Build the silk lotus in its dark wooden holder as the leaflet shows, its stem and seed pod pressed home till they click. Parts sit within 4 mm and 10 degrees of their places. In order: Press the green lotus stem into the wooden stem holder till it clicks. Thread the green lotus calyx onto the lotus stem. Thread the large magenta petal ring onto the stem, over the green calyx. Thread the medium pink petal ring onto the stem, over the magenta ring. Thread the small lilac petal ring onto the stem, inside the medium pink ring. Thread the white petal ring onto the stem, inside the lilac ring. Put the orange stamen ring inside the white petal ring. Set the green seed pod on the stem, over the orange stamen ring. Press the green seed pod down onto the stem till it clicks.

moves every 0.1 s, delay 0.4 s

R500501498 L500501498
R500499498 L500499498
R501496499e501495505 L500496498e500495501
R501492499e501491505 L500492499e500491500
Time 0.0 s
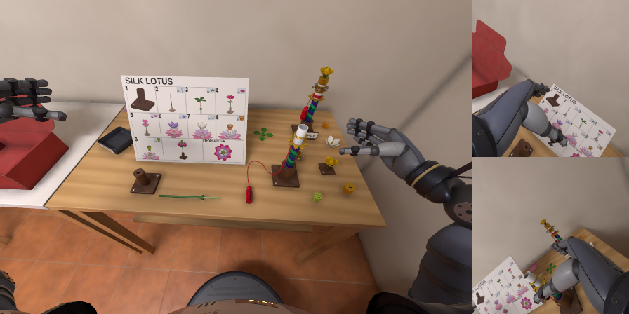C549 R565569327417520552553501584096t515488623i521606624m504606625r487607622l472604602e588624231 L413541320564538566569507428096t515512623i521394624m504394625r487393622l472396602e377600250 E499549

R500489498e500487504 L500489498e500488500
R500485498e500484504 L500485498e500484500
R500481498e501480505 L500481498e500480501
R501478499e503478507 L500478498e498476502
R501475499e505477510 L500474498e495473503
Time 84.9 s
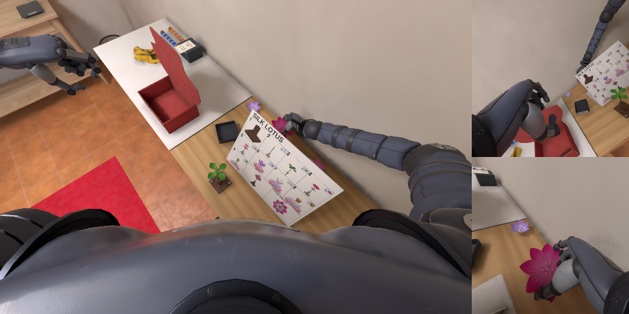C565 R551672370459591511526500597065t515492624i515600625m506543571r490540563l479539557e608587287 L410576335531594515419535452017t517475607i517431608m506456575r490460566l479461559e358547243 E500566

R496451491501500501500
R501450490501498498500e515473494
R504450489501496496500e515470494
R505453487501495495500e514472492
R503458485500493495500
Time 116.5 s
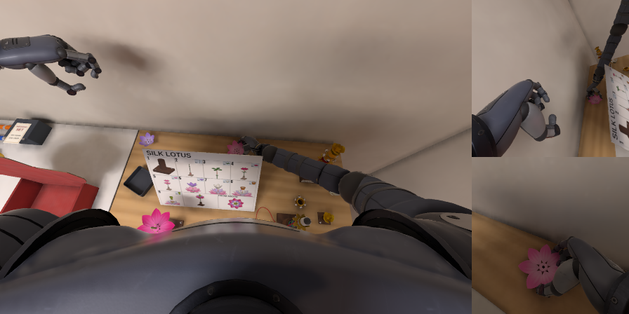C565 R501694349446584497495500600050t515501625i515589625m506543573r490540565l478539559e579613280 L410576335531594515419535452017t517475607i517431608m506456575r490460566l479461559e358547243 E500566

R500479500m500500499r500500499l500500499e513491504
R500483500e510493503
R500489499500500501500e506496502
R500494500
hold
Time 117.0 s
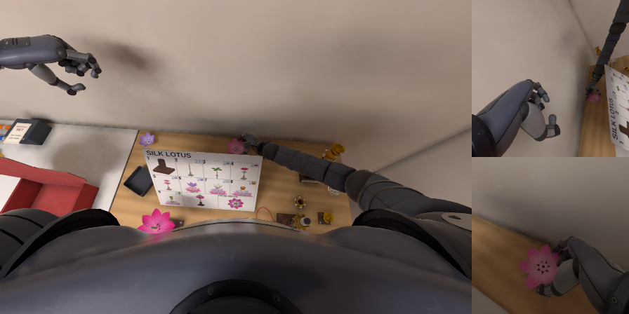C565 R501687349446584497495500600049t515502624i515589625m506543572r490540564l479539558e583612280 L410576335531594515419535452017t517475607i517431608m506456575r490460566l479461559e358547243 E500566

hold
hold
R499492500499498499500
R497482499498496497500
R495467498496492495500t501503500i500497500
R493456496494489493500
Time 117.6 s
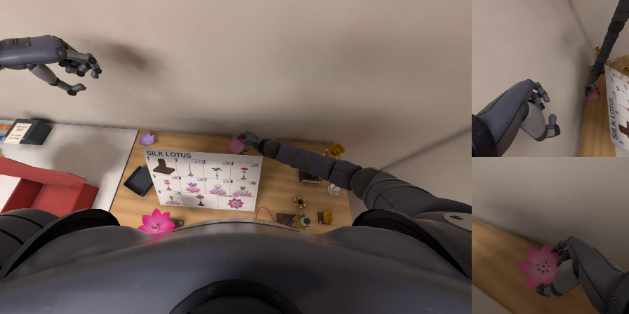C565 R501683349445584497495500600049t515503624i515589625m506543571r490540563l479539557e586610281 L410576335531594515419535452017t517475607i517431608m506456575r490460566l479461559e358547243 E500566

R492449495493489493500e511457537
R491447494494489493500t500502500e507458534
R490446494495490493500e503463527
R489446492496492494500e500467522
R487446492498493495500e497470520
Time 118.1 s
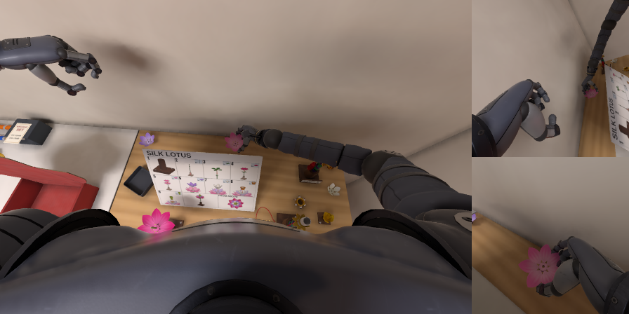C565 R499670348452587487484506599048t516503624i515588625m506543571r490540563l479539557e591599291 L410576335531594515419535452017t517475607i517431608m506456575r490460566l479461559e358547243 E500566

R485448491500493496500e495473518
R480451490501492498500
R476455488502491499500
R472459485503489500500
R469463482504488502500
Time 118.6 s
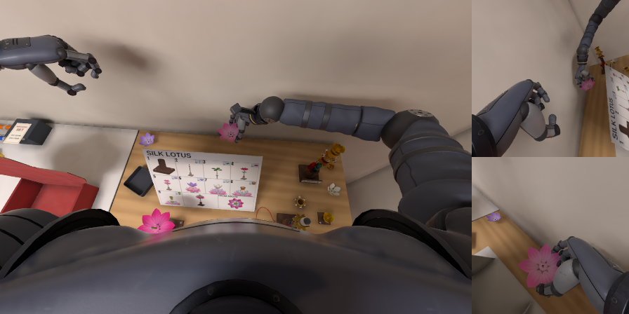C565 R494640344466590474470516594047t516503624i515588625m506543571r490540563l479539557e593579305 L410576335531594515419535452017t517475607i517431608m506456575r490460566l479461559e358547243 E500566

R468469477503487504500
R470477472502486505500e484492509
R474485468500486507500
R476492464498485509500
R477499462497485509500t499503500i500497500
